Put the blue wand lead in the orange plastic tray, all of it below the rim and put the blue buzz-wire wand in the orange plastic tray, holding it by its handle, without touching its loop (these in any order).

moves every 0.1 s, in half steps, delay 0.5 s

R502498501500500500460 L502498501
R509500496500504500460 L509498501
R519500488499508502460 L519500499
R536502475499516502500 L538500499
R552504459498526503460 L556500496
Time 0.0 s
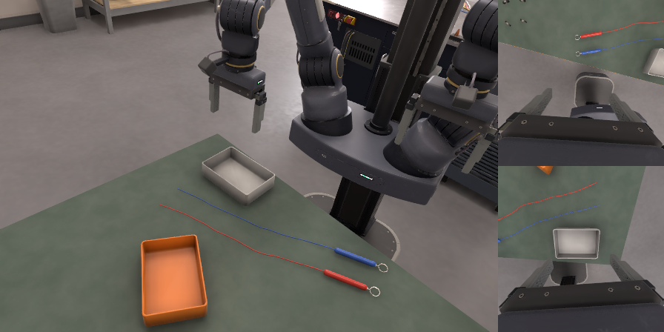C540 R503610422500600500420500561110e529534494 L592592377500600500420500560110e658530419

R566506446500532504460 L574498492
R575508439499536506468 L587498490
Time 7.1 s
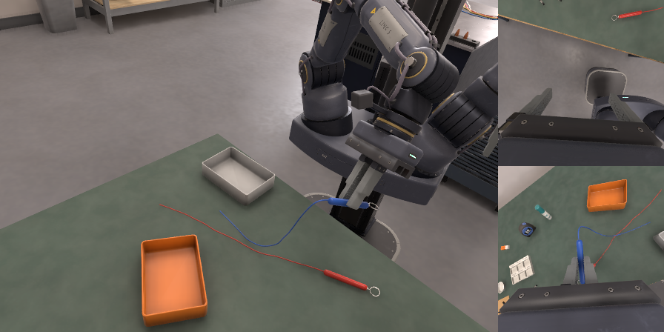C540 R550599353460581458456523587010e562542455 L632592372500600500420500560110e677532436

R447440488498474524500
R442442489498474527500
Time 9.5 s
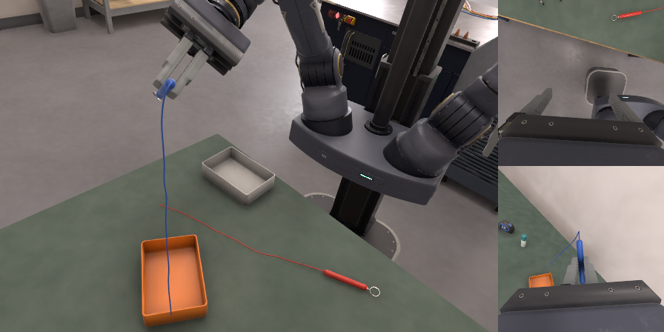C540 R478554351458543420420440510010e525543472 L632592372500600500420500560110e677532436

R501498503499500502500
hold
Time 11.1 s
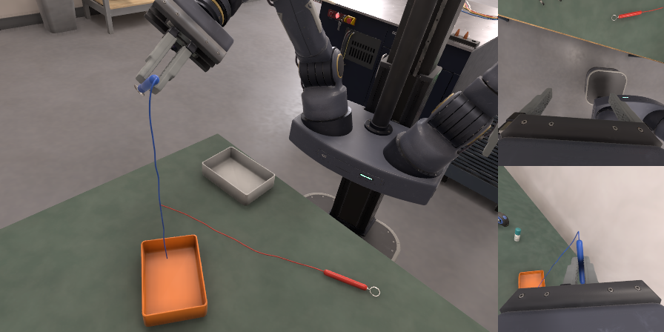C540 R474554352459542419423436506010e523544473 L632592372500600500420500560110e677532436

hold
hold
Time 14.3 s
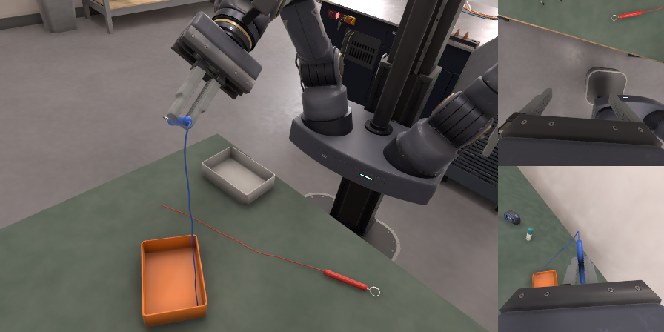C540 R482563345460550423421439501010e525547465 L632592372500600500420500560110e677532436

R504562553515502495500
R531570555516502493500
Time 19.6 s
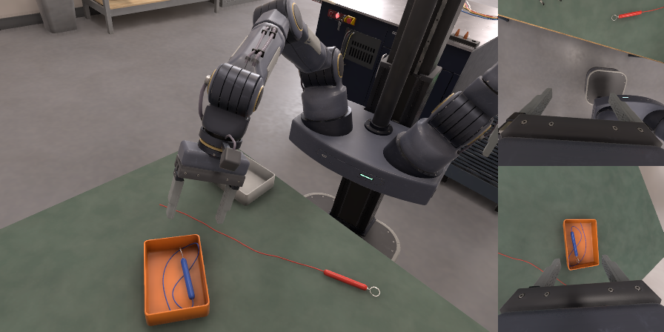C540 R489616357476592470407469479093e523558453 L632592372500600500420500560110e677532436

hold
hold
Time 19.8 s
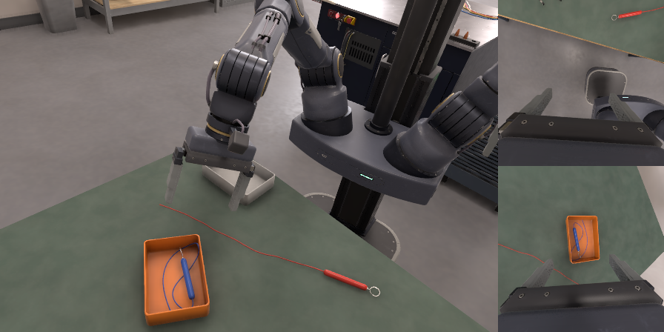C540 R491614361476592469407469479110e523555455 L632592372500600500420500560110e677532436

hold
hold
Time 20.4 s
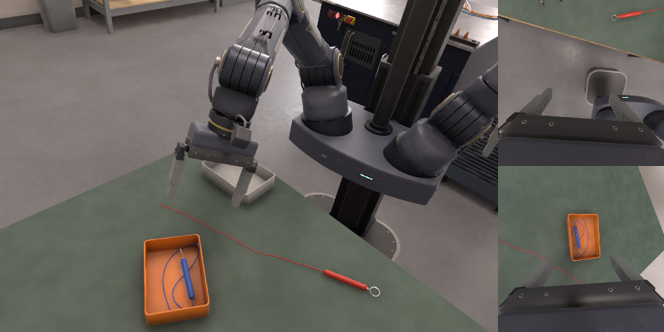C540 R491614361476592470407469478110e523555456 L632592372500600500420500560110e677532436

hold
hold
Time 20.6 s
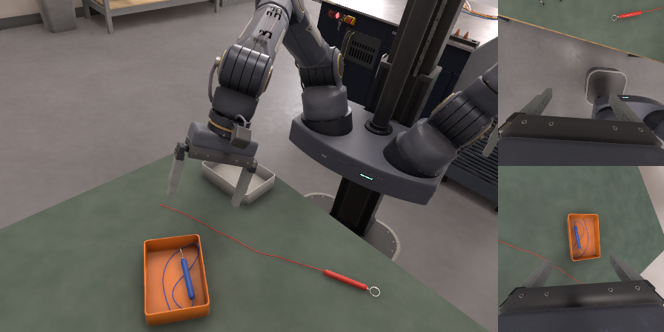C540 R491614361476592470407469478110e523555456 L632592372500600500420500560110e677532436

hold
hold
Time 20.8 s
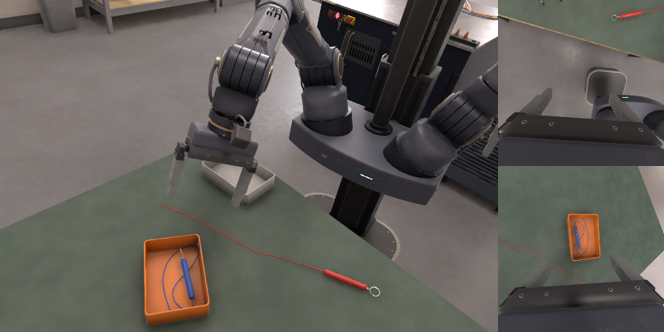C540 R491614361476592470407469478110e523555456 L632592372500600500420500560110e677532436

done
